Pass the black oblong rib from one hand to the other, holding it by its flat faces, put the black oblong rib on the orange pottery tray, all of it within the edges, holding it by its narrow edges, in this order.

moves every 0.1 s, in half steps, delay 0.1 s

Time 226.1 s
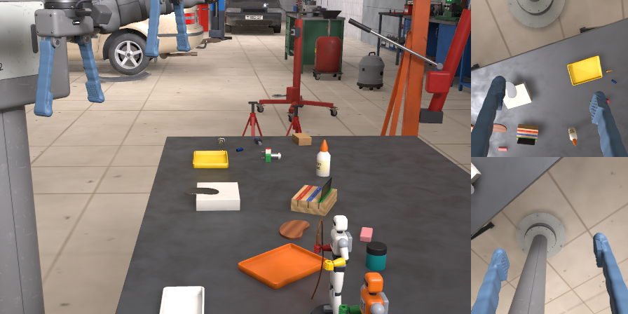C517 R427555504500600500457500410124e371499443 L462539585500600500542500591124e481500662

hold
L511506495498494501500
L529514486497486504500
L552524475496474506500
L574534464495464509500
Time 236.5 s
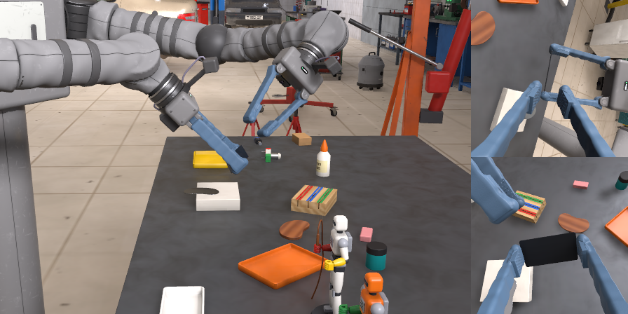C517 R502581511568572511513502401079e392528453 L511566524443566452431429484031e488534612

R532522423502546513500
R532522420503546512500 L501498502
R533522422503546510500
R533522422503546510500
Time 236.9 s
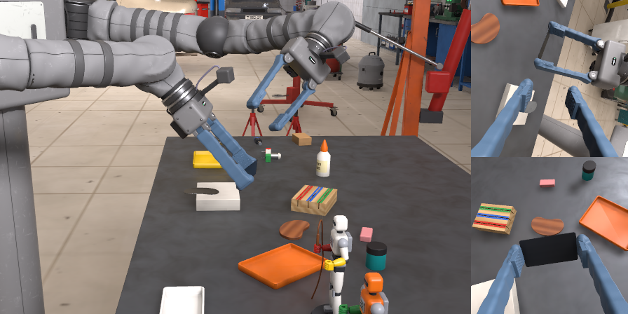C517 R508585498563577494486505401079e397527458 L514563527443566452431429484050e488531612

R532522420501546511500
R531522421502546513500
R531522421502546513500
R530524424503546512500
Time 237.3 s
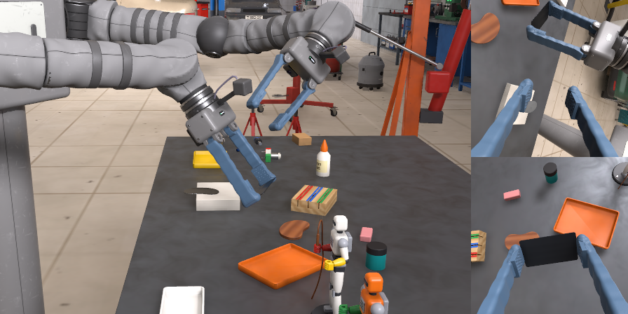C517 R513589484554582480461504408079e403526464 L514563527443566452431429484050e488531612

R530528424503546512500
R531532425503548512500
R528540429501546511500
R525546437501544511500
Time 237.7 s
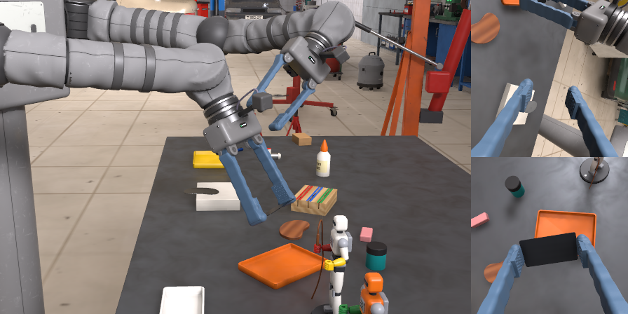C517 R517593473544585471441503420079e409527471 L514563527443566452431429484050e488531612

R518550449500536509500
R512550465
R507542481
hold
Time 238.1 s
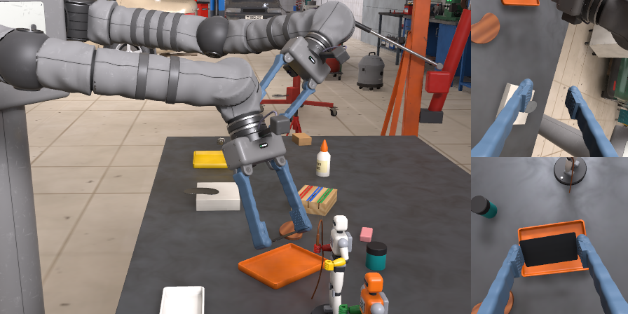C517 R521601464531588464424500435079e418532488 L514563527443566452431429484050e488531612

hold
hold
hold
R498514501
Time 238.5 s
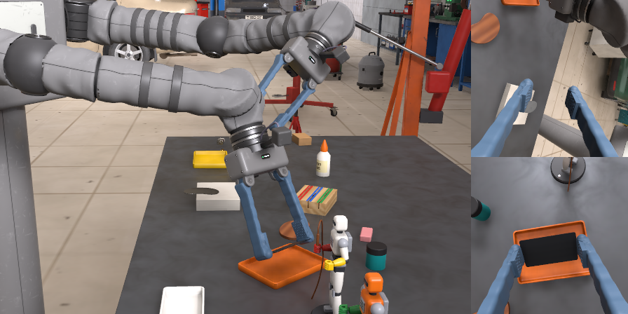C517 R521603463531587463424500435079e418533489 L514563527443566452431429484050e488531612

R498526501
R498532501
R500528500
R500518500
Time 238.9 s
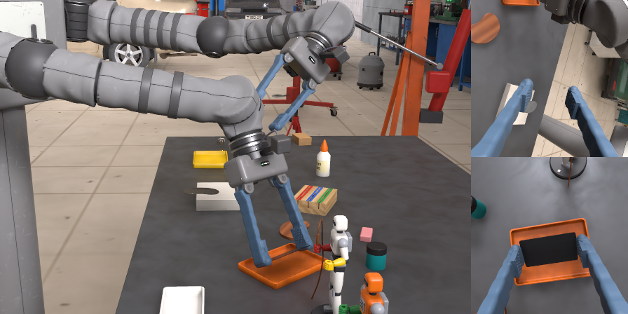C517 R521607463531587463424500435079e418535490 L514563527443566452431429484050e488531612

hold
R500504500
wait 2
R500500500500500500510
R500500500500500500506
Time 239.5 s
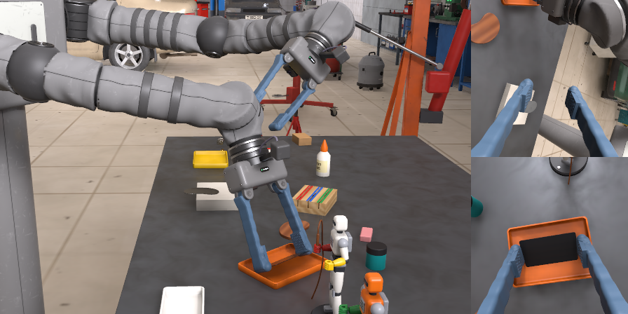C517 R521609463531587463424500435079e418536491 L514563527443566452431429484050e488531612

hold
hold
hold
hold
R500488500
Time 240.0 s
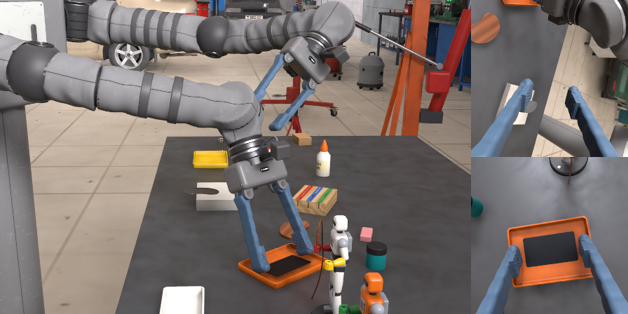C517 R521609463531587463424500435085e418536491 L514563527443566452431429484050e488531612

R500470500
R500440500
R500412500
R500396500500500500539e492446470
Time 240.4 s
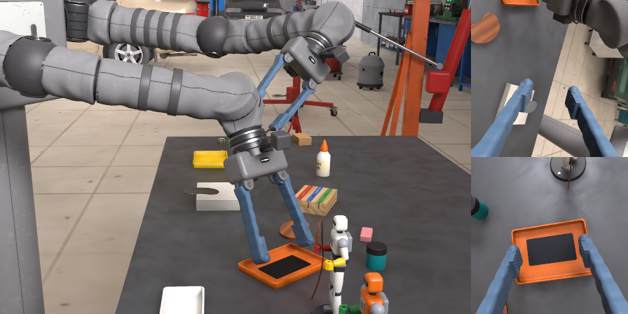C517 R521601463532587463424500435085e418532488 L514563527443566452431429484050e488531612

R498396501
R498420501
R500450500
hold
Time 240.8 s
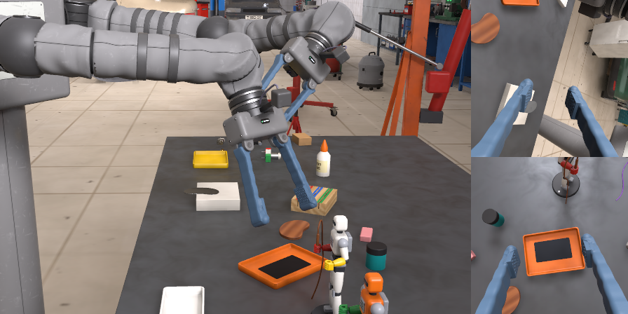C517 R521587464532587463424500435117e417524484 L514563527443566452431429484050e488531612

hold
hold
hold
hold
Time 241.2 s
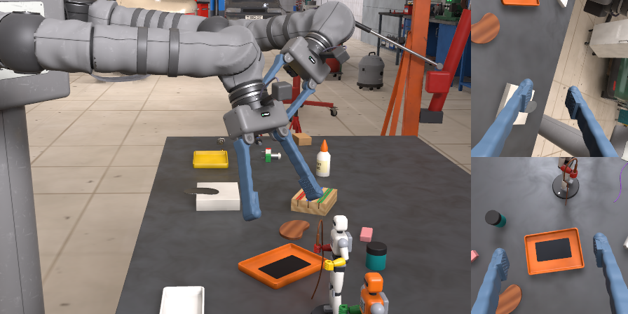C517 R521586464532587463424500435124e417524485 L514563527443566452431429484050e488531612

hold
hold
hold
hold
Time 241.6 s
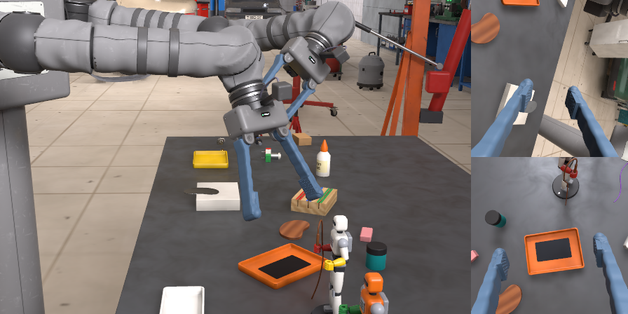C517 R521586464531587463424500435124e417524485 L514563527443566452431429484050e488531612

hold
hold
hold
hold
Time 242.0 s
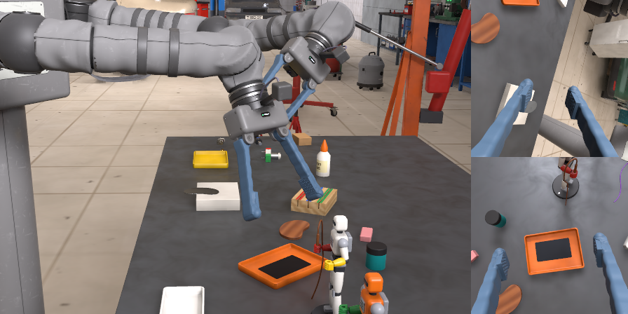C517 R521586464531587463424500435124e417524485 L514563527443566452431429484050e488531612

done
